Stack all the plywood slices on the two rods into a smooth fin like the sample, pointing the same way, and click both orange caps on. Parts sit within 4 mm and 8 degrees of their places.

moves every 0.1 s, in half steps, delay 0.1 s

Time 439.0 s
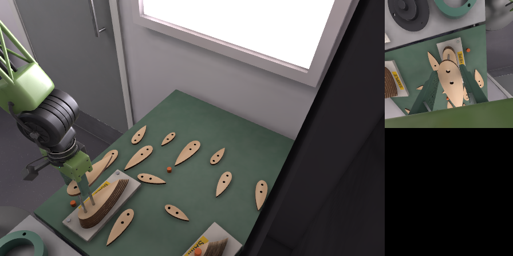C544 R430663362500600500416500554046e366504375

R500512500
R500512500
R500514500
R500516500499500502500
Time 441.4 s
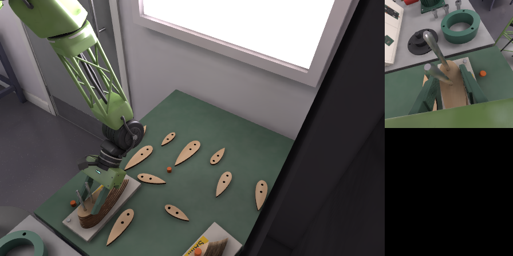C544 R429689360460569439416500555046e414537397

hold
R500500500500500500508
hold
hold
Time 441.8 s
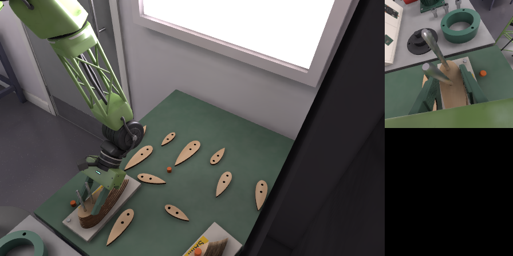C544 R429689360460569439416500555049e414537397

hold
R501498503
R511486517
R524472533
R544470553
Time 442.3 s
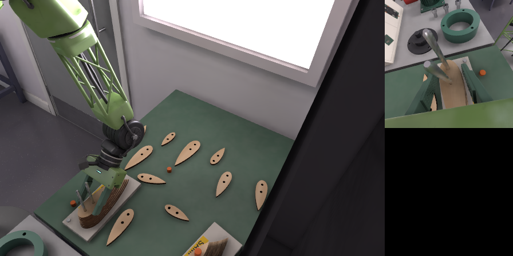C544 R430688361460569439416500555054e413536398

R558478567
R569490578
R573498577501502498500
R577508579508502495500
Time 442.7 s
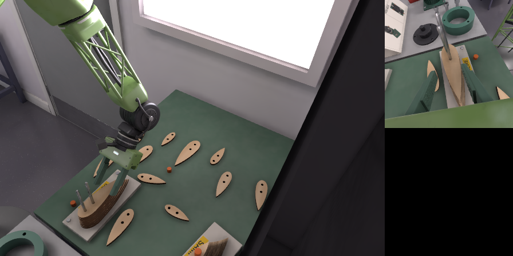C544 R442683375460569439416500555054e413537407

R581512580517500489500
R581514580523500485500
R582518583526502482500
R581520580529502479500
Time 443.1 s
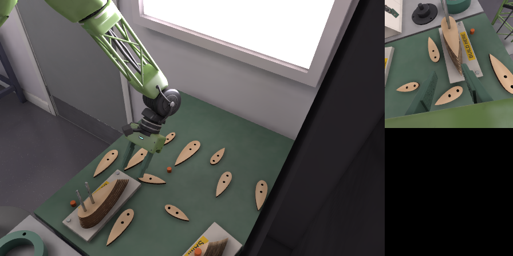C544 R459685392465577447417500556054e416541414

R580522578532502478500
R578522575532502478500
R578524575532500478500
R578524577533500476500
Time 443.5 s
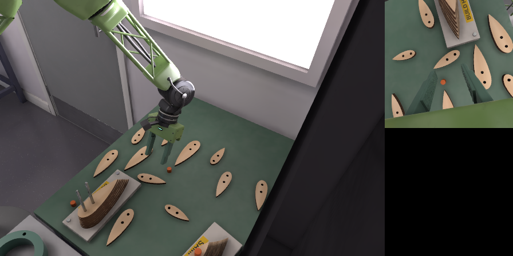C544 R476689409476591466418500557054e418543417

R580524578533502476500
R580526576529502479500
R579528573527500480500
R568528562524500483500
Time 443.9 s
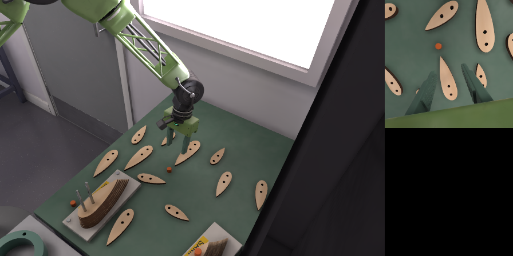C544 R493694426491599487418500558054e421548418

R555524551518502487500
R541520537510502491500
R530518527506500496500
R515510512
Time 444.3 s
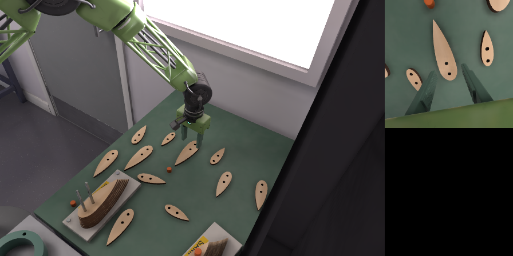C544 R505699438499600499419500558054e426554421

hold
hold
R500500500
R500504500
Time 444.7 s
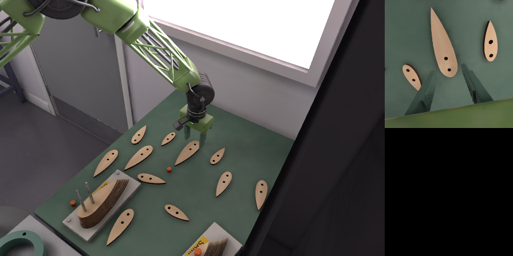C544 R507700439500600500418500558054e427556421

R501514498
R501526498
R501528498
R500522500
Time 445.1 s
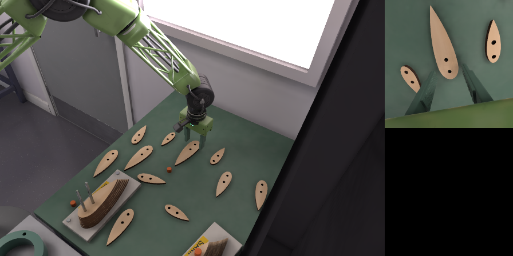C544 R507704439500600500419500558054e428558422

R500514500
R500510500
hold
R500502500
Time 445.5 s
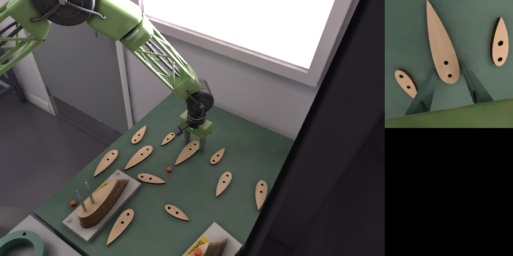C544 R507707439500600500419500558054e430560422

hold
hold
R500502500500500500489
hold
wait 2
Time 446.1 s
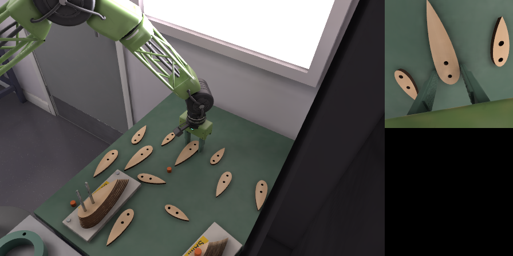C544 R507707439500600500418500558045e430560422

R499488497500496500497
R497466490500486500500
R492444471500472500500
R481436448500454500500
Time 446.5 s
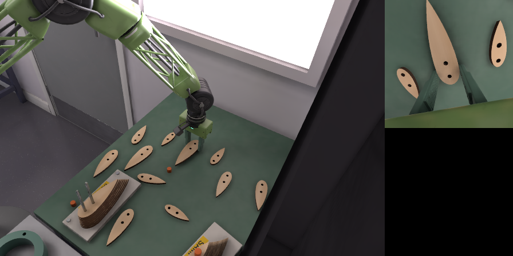C544 R507704438500600500416500554044e428558421

R473438432500442500500
R470444428500438500500
R466452427500436500500
R463458430499436502500
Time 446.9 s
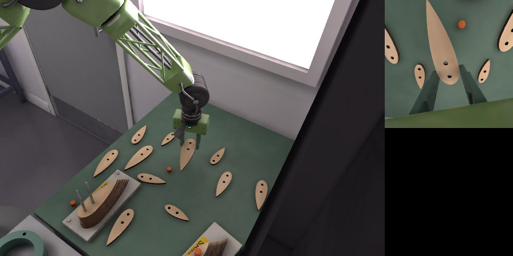C544 R502691425501600500402500518044e421546412

R461462434499436502500
R460468437500434500500
R459468439500434500500
R458468441497436501500
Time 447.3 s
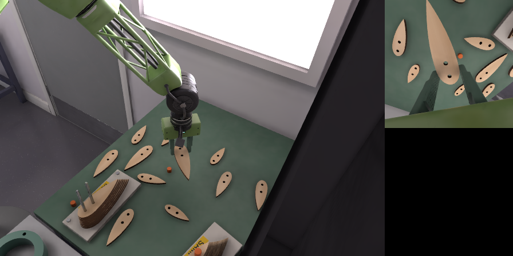C544 R493683411500600500405501470044e413537403

R456472442497436501500
R453472444500436500500
R453472444500436500500
R452474445499434502500
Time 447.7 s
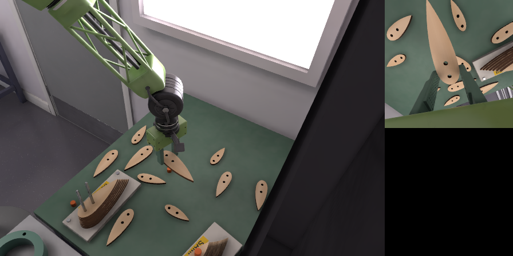C544 R484677398501600500430500429044e405529395

R449476448499434502500
R449476448500436500500
R446476450500436500500
R444476451499436502500
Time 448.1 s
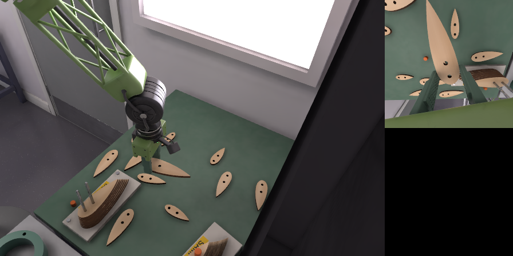C544 R473671387501600500471500404044e396521389

R441478452497436501500
R439478451498434499500
R436480454500434500500
R432478455499436502500
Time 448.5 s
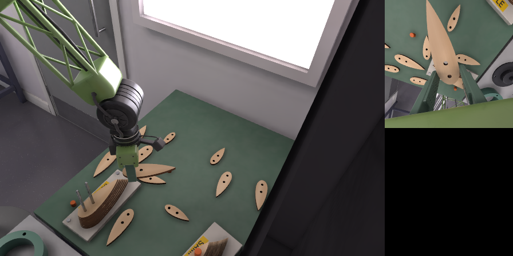C544 R461667376501600500519500402044e386515383

R427480457499436502500
R421482459499436502500
R422486464500442500500
R427492472500452500500
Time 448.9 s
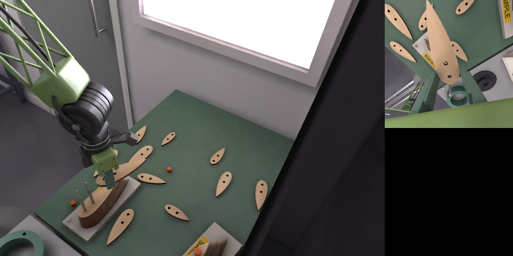C544 R445662367500600500562500422044e375508378

R440500479499462502500
R454510485499472502500
R473512492499484502500
R488506498500494500500
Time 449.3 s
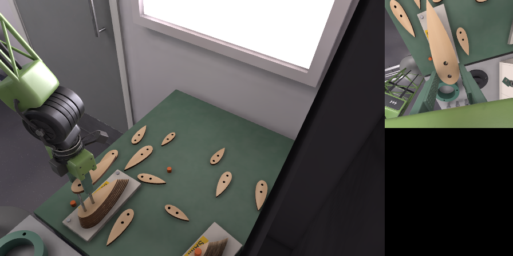C544 R432662362500600500583500444044e367504376

R497502501500498500500
hold
hold
R503504499
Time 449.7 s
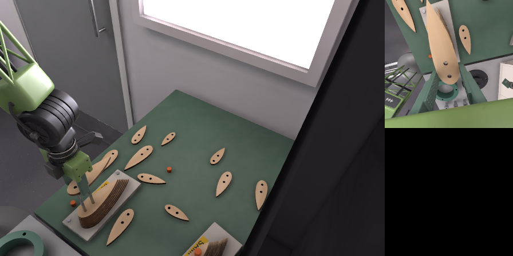C544 R430663362500600500584500446044e367504375

R501508498
R501512498
R500512500
R500514500
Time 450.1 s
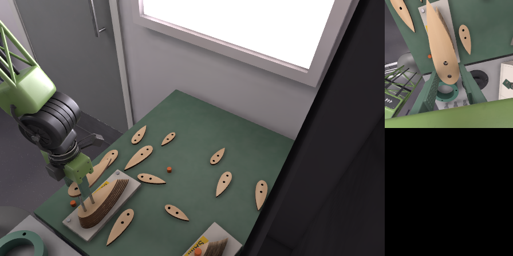C544 R430665361500600500584500446044e368505375

R500516500497500501500
R500522500494500504500
R500524500488500508500
R499524497480500514500
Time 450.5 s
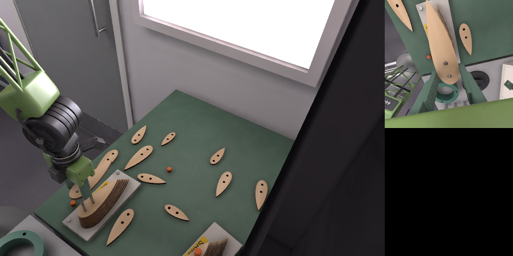C544 R430668362499600498584500446044e372507375

R497522497472500517500
R499522497469500518500
R500524496469500518500
R499524497469500518500
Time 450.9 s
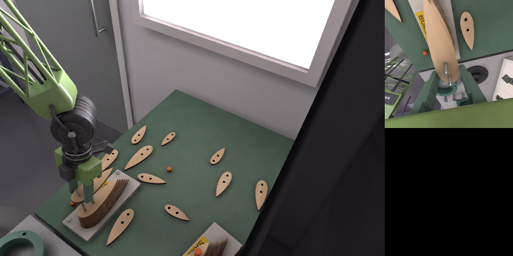C544 R430673361487597480584500446045e381511380

R499524497469500518500
R499522497469500520500
R499520497469500520500
R499522497469500520500
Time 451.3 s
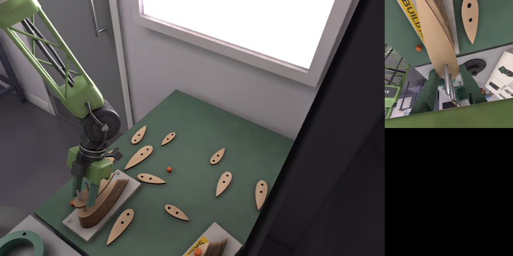C544 R429678360474588460584500446045e394520388

R501524498473498515500
R500528500490500505500
R502532501508500495500
R500526500512500492500
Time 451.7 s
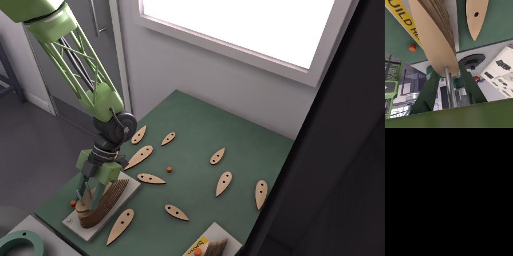C544 R429683360466576445585500447045e405529394

R500518500506500496500
R500510500
hold
hold
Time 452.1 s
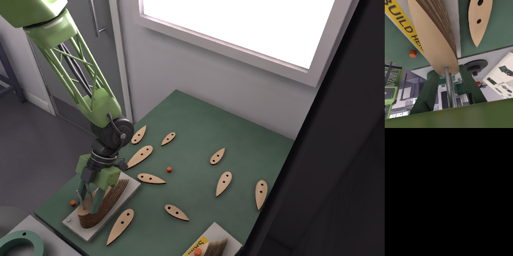C544 R429688360468580449585500447044e406530392

R500500500500500500508
hold
hold
hold
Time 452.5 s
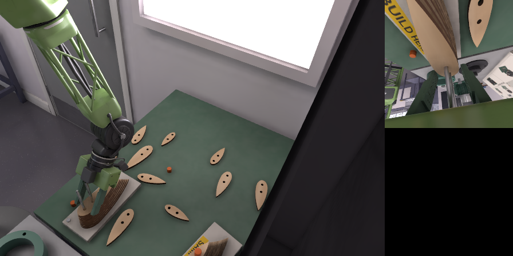C544 R429688360468580449585500447052e406530392

R502496501
R508482514
R516468530
R529466554500502500500
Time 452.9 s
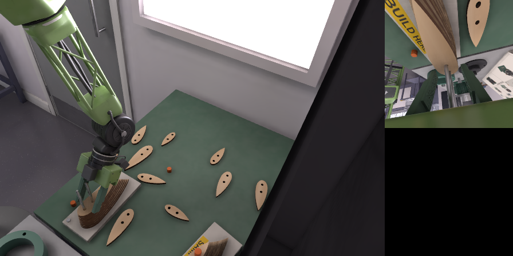C544 R430685362468580449585500447052e405529393

R539474573
R545490590505502498500
R545504596508502495500
R546518599517504489500
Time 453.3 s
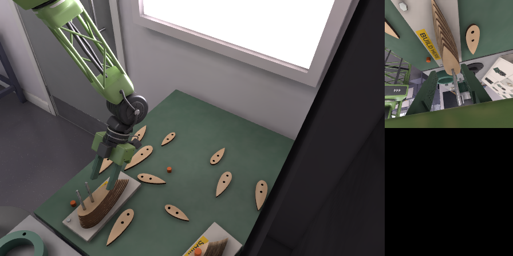C544 R439681378469582452584500445052e403527402

R548526600525504484500
R545526594529502479500
R542528591532502478500
R539532588531502480500
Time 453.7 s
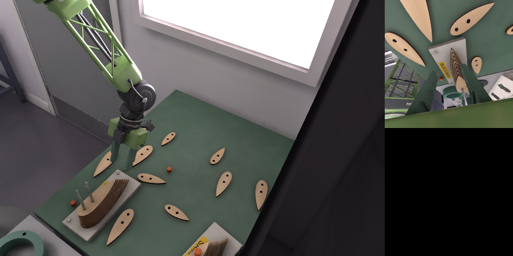C544 R449686399478592467583499444052e404529410

R540534586531502480500
R542538587531502480500
R539536583529504479500
R536536574524502481500
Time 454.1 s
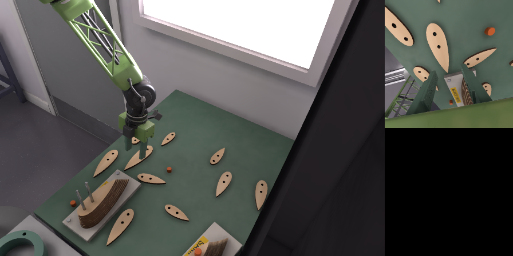C544 R457693418491599488582500442052e405530414

R528534562518502486500
R521530545512502492500
R514522531
R507512515
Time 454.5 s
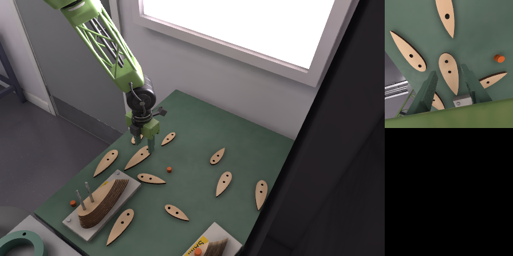C544 R463700430499600499581500441052e408535418

R502506505503500499500
hold
hold
R498512499
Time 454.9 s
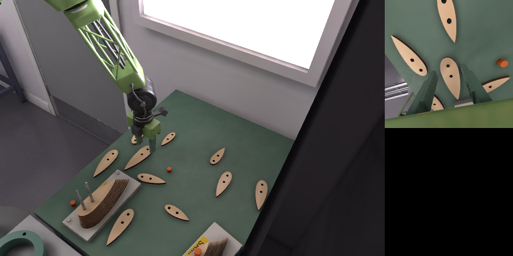C544 R463701431500600500581500441052e410536419

R498524499
R500528500
R500522500
R500516500
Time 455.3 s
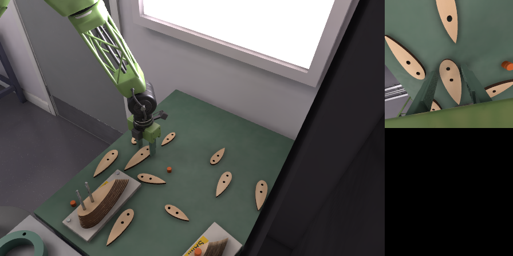C544 R463705431500600500581500441052e412538420

R500512500
hold
hold
hold
R500500500500500500489
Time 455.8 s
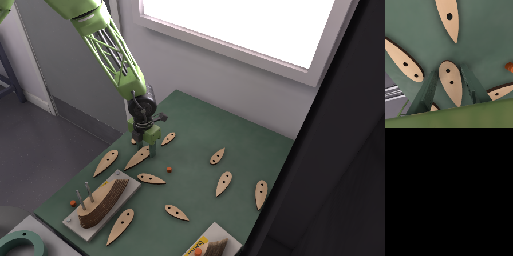C544 R463707431500600500581500441052e414540420

hold
hold
R500500500500500500497
hold
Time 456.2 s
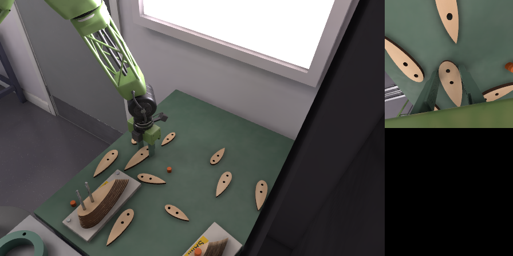C544 R463707431500600500581500441043e414540420

hold
R501488498500506500500
R500464496500518500500
R496442488500534500500
R493430478500550500500
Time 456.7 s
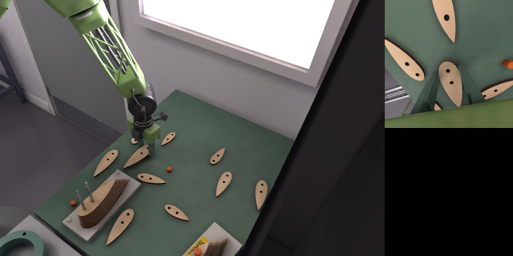C544 R463704431500600500577500436043e412538419

R491430469500560500500
R485436460500564500500
R483444455500564500500
R482450452500566500500
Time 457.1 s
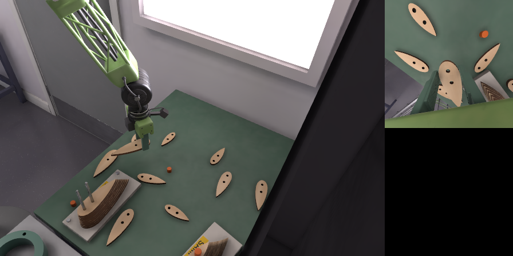C544 R461689425500600500545500411043e402527413

R482456452500566500500
R480462452499564502500
R480464452499564502500
R480468452500566500500
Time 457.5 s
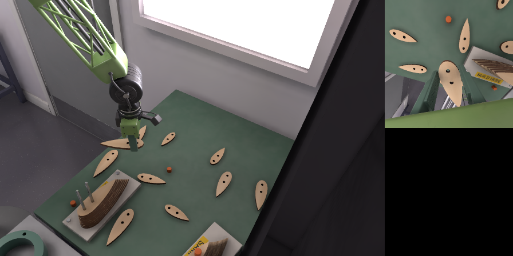C544 R457680414500600500497500400043e393520406

R478468451500566500500
R477470448500566500500
R476472450500564500500
R474476450499564502500
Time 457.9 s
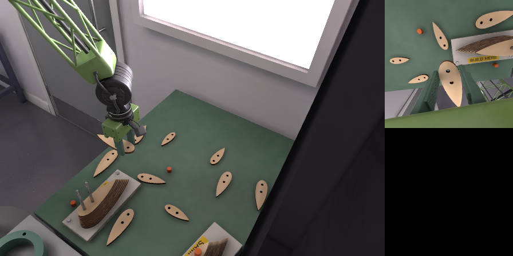C544 R452673404501600500450500413043e386514399

R474476450499566502500
R473476447500566500500
R473478447500564500500
R473478447500564500500
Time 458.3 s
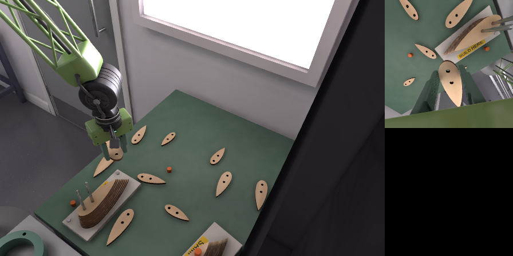C544 R446668393500600500415500447043e379510392

R471480446500566500500
R468482443500566500500
R467482440499564502500
R466484438499564502500
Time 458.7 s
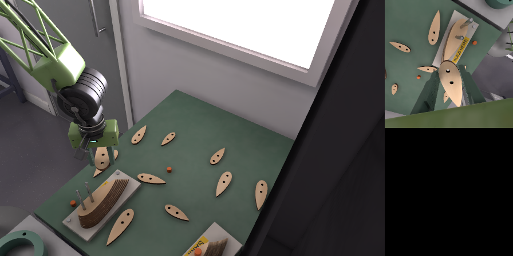C544 R440663381501600500400501493043e372506386

R467488436498562499500
R467494436498558499500
R471504446500548500500
R480514462499534502500
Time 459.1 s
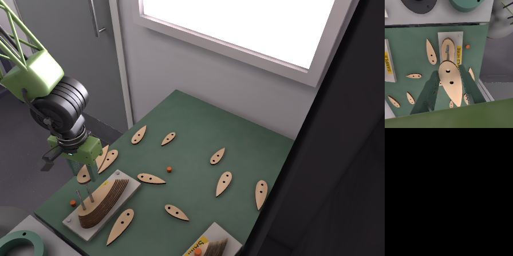C544 R433661367501600500408501538043e366504379

R489516479499520502500
R495508490
hold
hold
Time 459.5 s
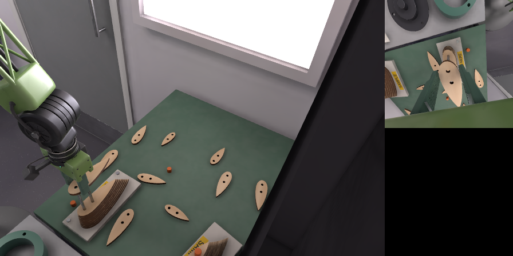C544 R430663362500600500416500554043e367504375

hold
R499506502
R499510502500502500500
R502512501
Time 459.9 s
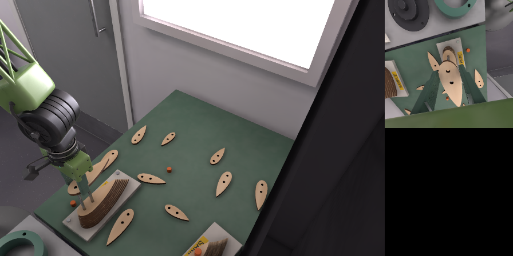C544 R430663362500600500416500554043e367504375

R500512500
R500514500
R500516500
R498520499495500502500
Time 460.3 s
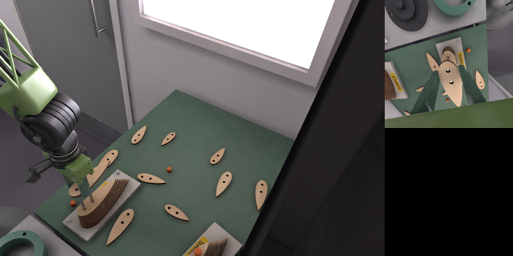C544 R430666362500600500416500554043e369505375

R498524499488500508500
R498524499480500514500
R497522497472500517500
R499518497469500520500
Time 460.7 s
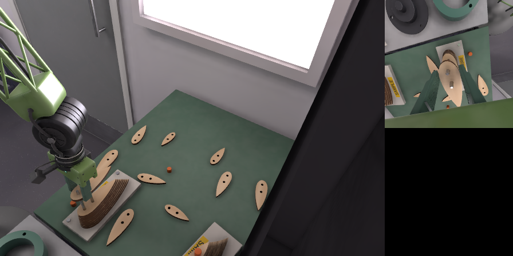C544 R430671361494599492416500554043e375508377

R499520497468500522500
R497520497468500522500
R499518497469500520500
R499516497469500520500
